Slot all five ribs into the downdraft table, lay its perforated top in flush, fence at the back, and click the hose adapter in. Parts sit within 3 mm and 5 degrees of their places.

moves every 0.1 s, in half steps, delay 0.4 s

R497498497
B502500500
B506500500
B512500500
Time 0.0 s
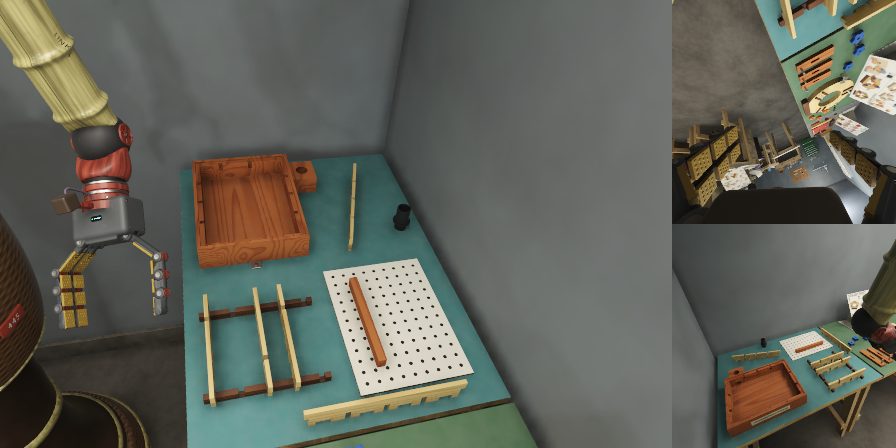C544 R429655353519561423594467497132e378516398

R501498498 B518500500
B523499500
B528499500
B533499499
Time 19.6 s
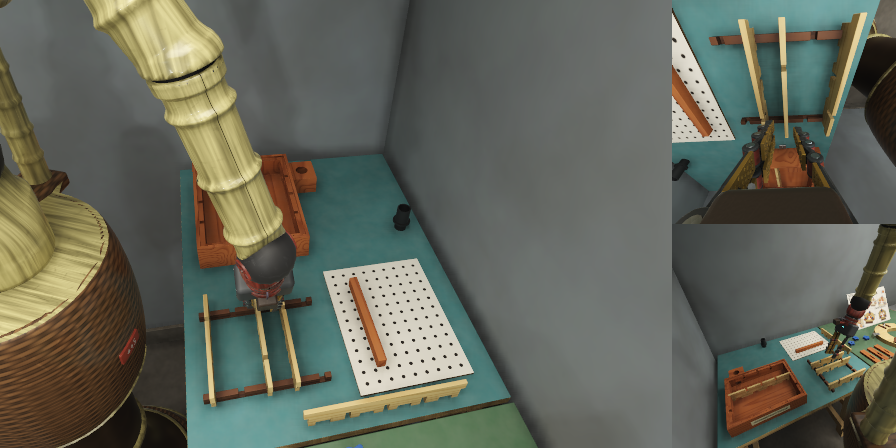C544 R476691390490590542403500476030e443533366

R497506497
hold
hold
hold
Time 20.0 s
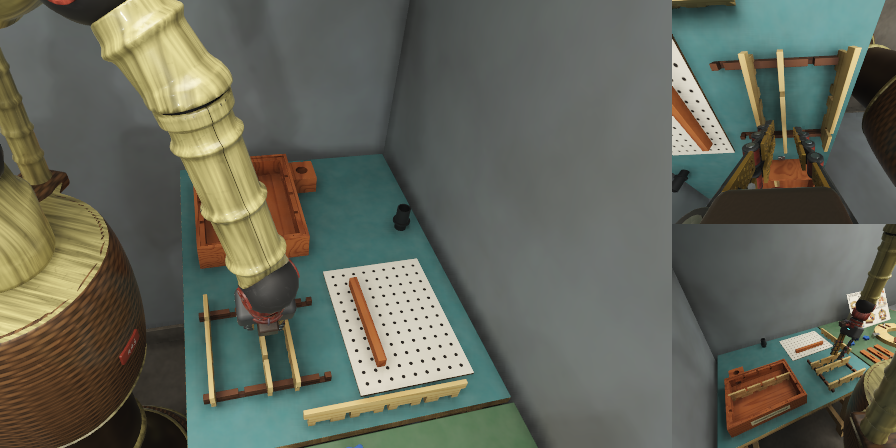C544 R477696384489591541403500476030e446536362

hold
hold
R498498499
hold
R497498497
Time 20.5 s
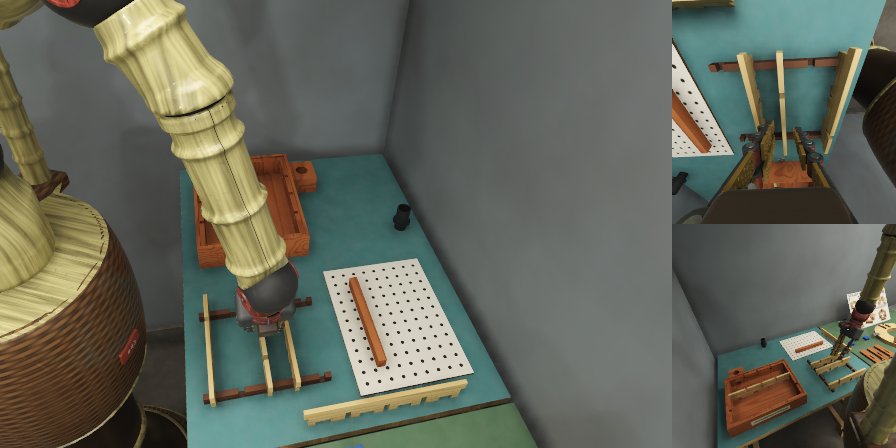C544 R477697385489591541403499476030e446536362

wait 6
R498524499
R497550500498498499500
R497558500
R501546498498500499486
R498532499
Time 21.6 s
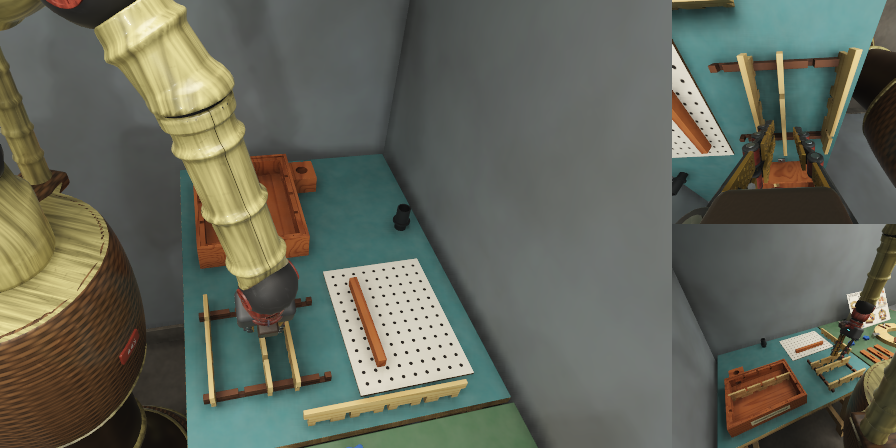C544 R477697384489591541403500476030e447538362

R496522499
R496510499
hold
hold
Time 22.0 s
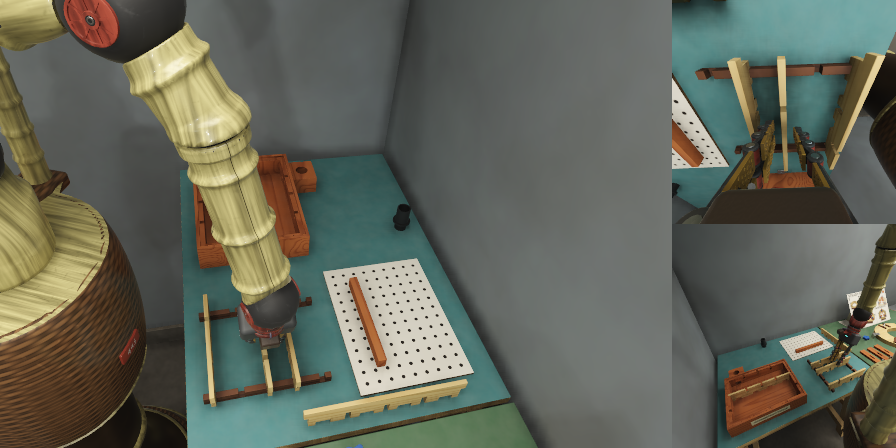C544 R477709385489591540403499475030e452546362

R498496499500500500484
hold
hold
hold
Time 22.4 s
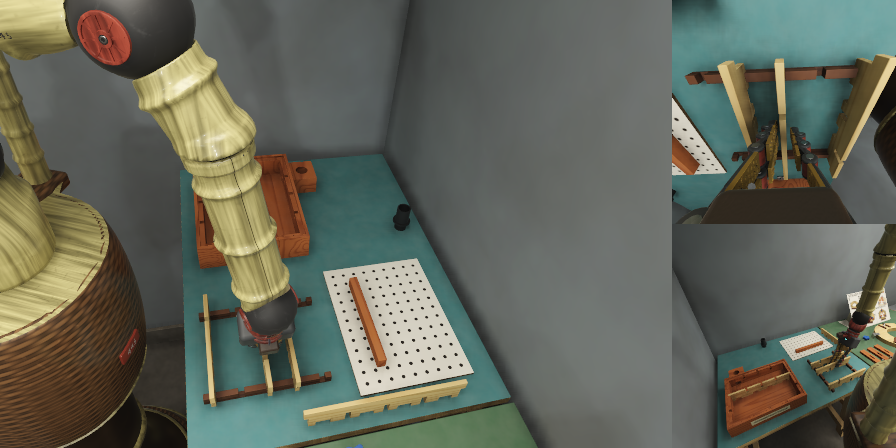C544 R477710385489591540403500475016e453548362

hold
hold
hold
hold
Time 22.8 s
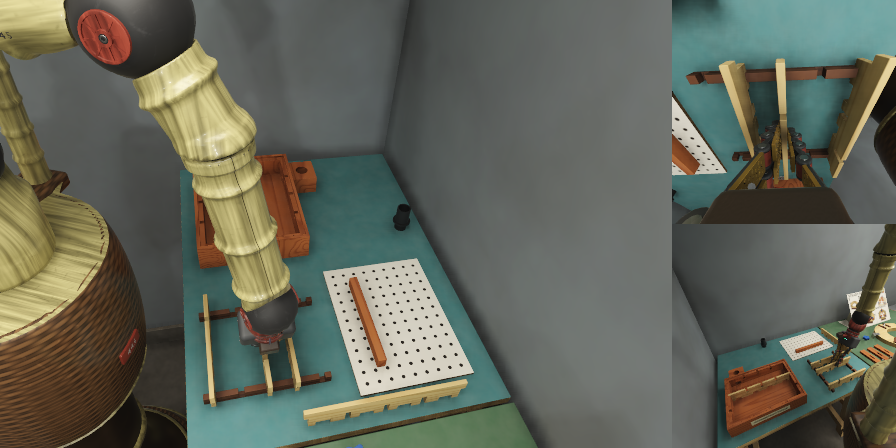C544 R477710385489591540403499475009e453548362

R497478497
R497454497
R500426497
R498410499
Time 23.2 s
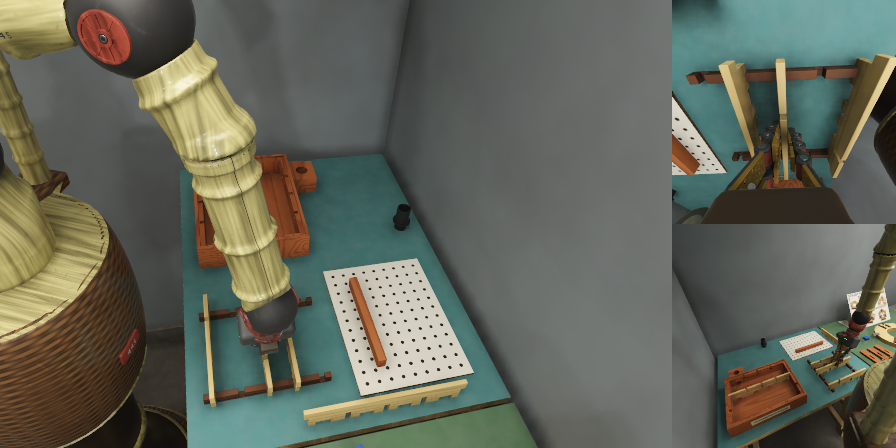C544 R477710385489591540403499475008e453548362

R498400499
R497398500
R498398499
R498398499
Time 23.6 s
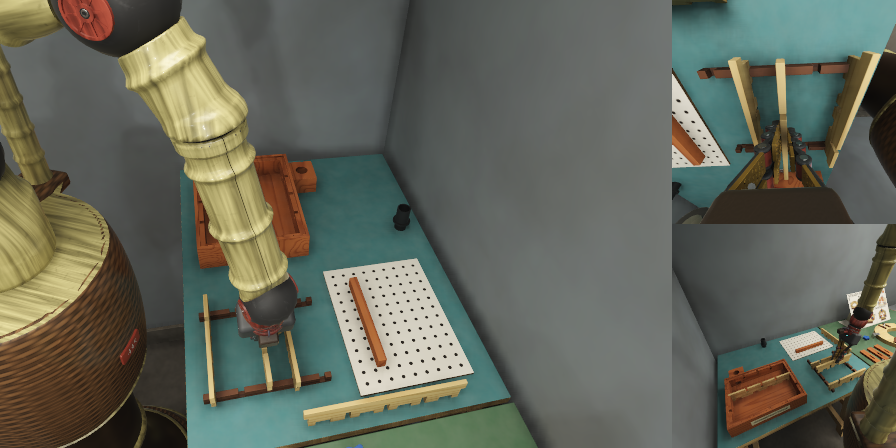C544 R477698385490591540403500475008e446537363

R498400499
R498402499
R498418499
R498438499
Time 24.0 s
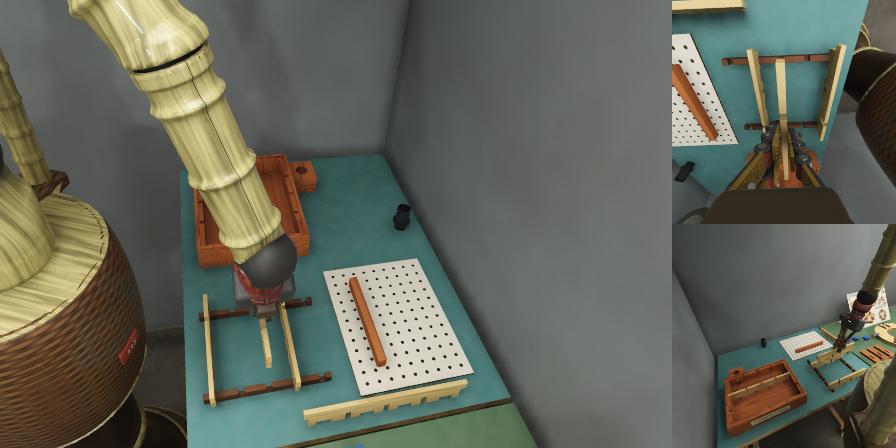C544 R477680385490591539403500475008e434522365

R498466499
hold
hold
hold
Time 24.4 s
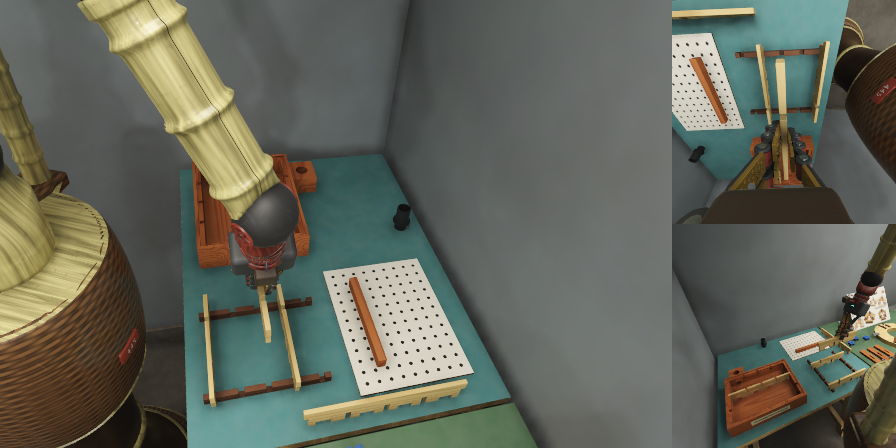C544 R477661385490591540403500475008e424513367

B500500501
R497496497501500498500 B500500510
B500500526
B500500544
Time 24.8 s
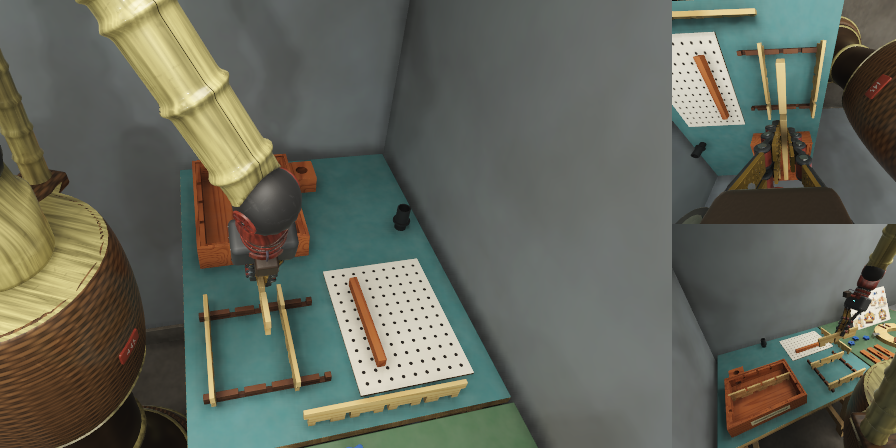C544 R477660385489591540403499475008e423513367

B500500558
B500500566
B500500566
B500500560
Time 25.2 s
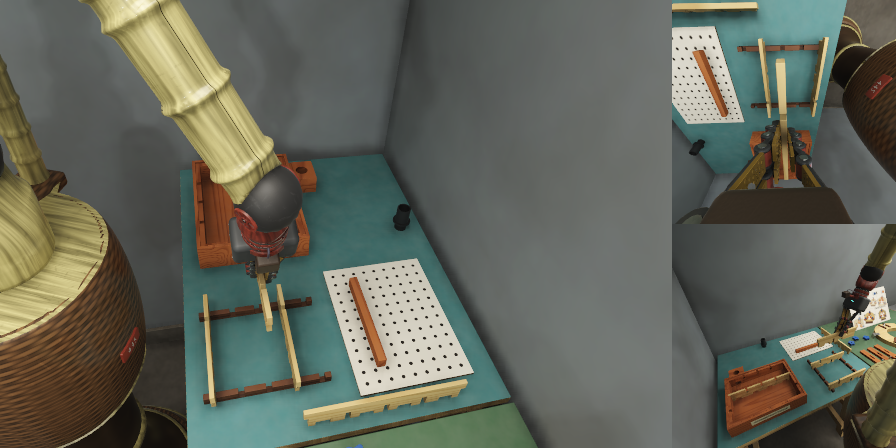C544 R476660389488591540404500471008e424513370

B500500547
B500500530
hold
hold
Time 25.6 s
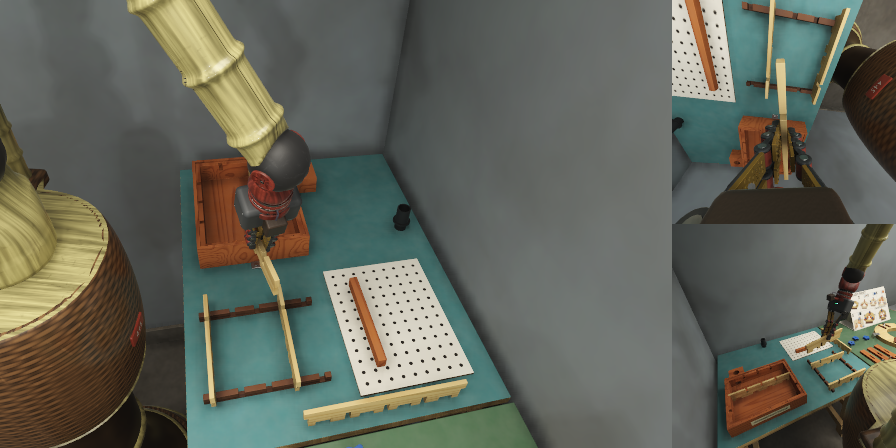C544 R472660411480591536412500452008e424513380

hold
hold
hold
R494496513500504500500
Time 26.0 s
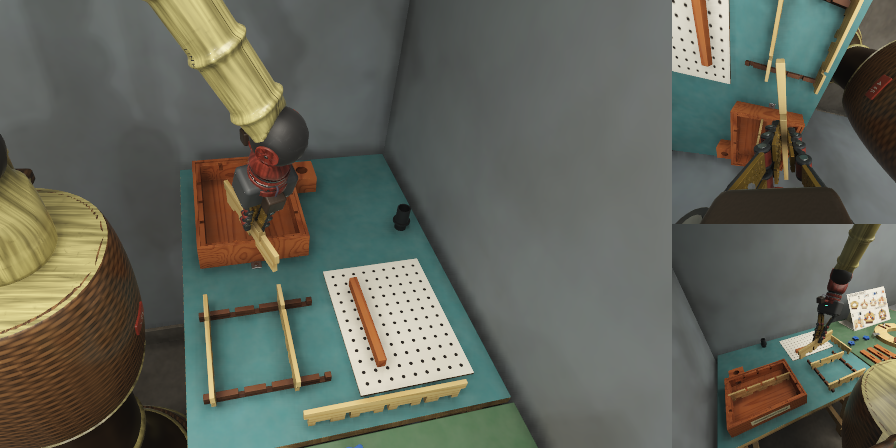C544 R470660416478591535415500447008e424513383

R490496528501510498500
R484494549501518498500
R480494563503526500500
R476492584504534498500
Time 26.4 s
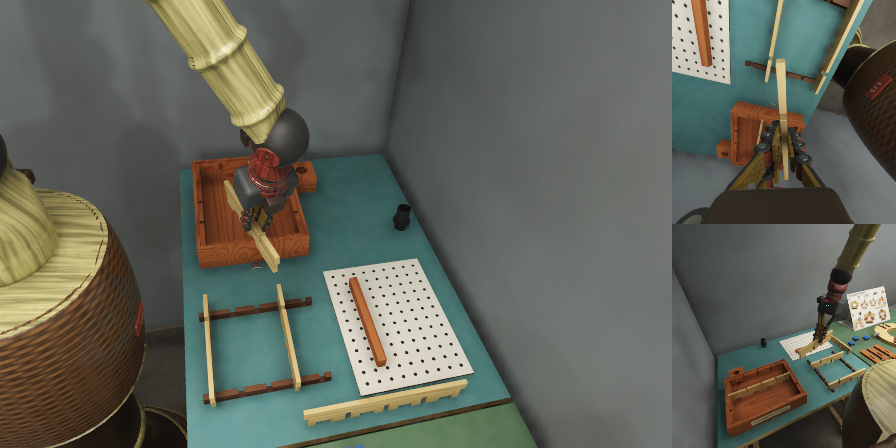C544 R470660416478591535415500448008e423513383

R474492600504542498500
R473490604505548497500
R473492604505552497500
R472492598505554497500
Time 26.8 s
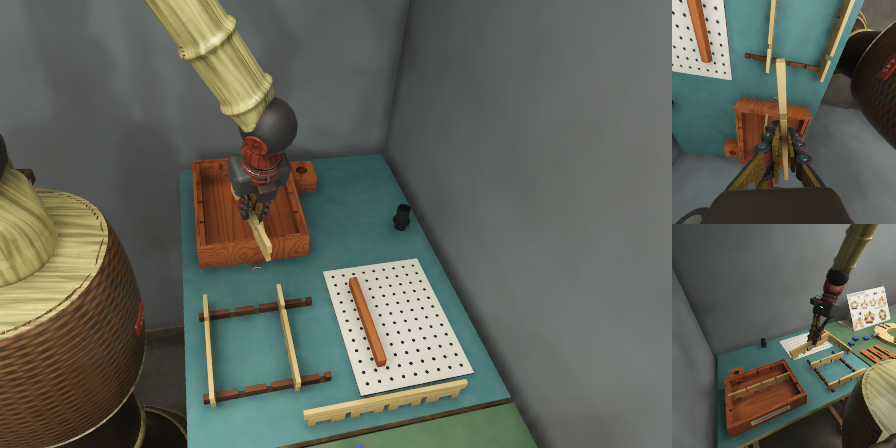C544 R467660427484591538408500461008e418511387

R475490595505554497500
R474490592505552497500
R476492591505552497500
R476492591505552497500
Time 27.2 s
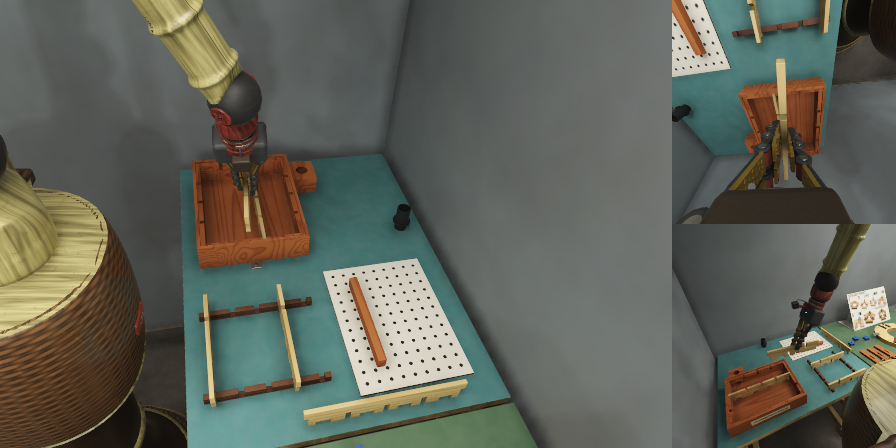C544 R461659451502591542400503498008e409509394

R476492591504552495500
R476492591503552497500
R474498592503552497500
R476510591503552497500
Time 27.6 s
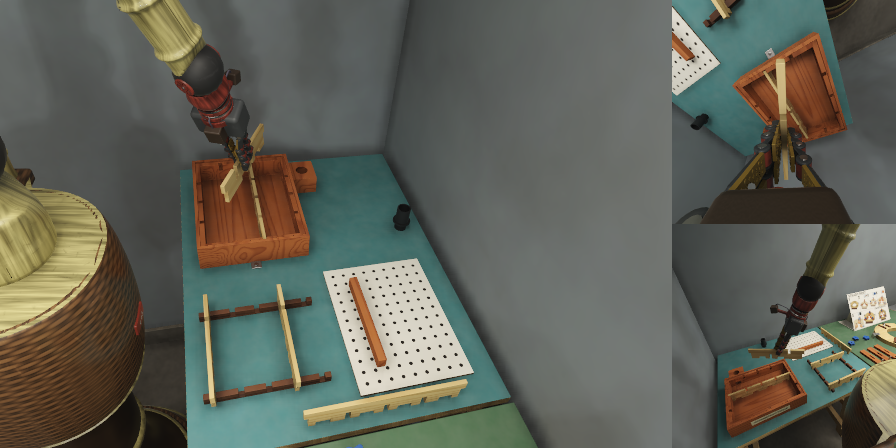C544 R456659470520590539406505535008e402509401

R475524588501552496500
R476544578501550496500
R477564566501550496500
R485578547503546497500
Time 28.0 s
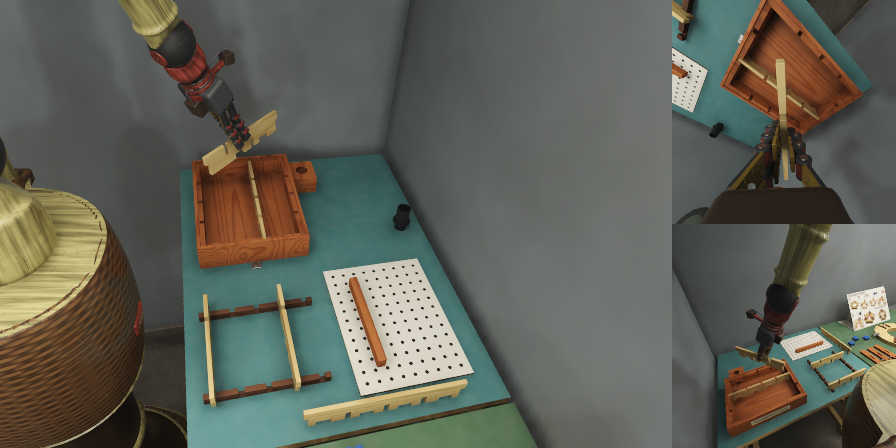C544 R452659486534589531423507563008e401510418

R490584528503540497500
R496580512501532498500
R496568502501526498500
R498552496501520498500
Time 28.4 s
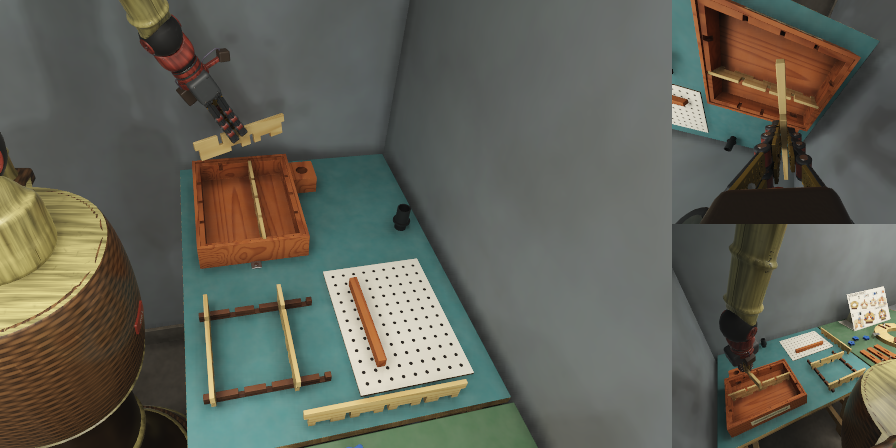C544 R447670502545588515451510587008e399522440

R498542496501514498500
R498528496
R498516499
hold
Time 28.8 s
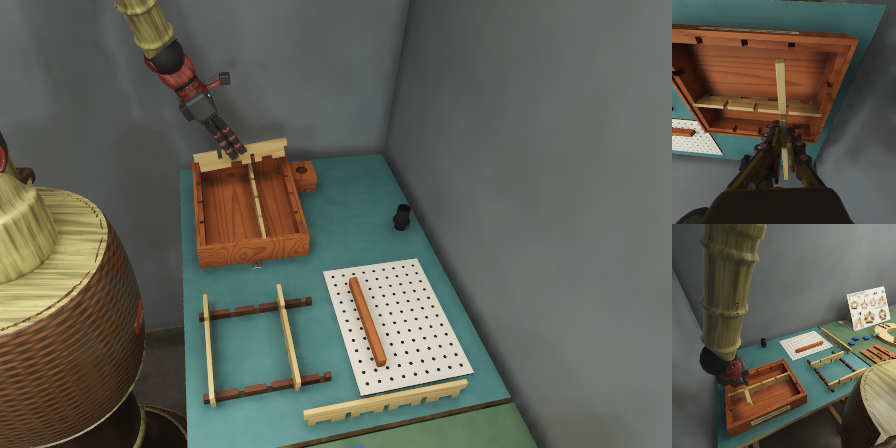C544 R447687505548587504474510596008e400535452

R497498497500500500500
R498496496
hold
hold
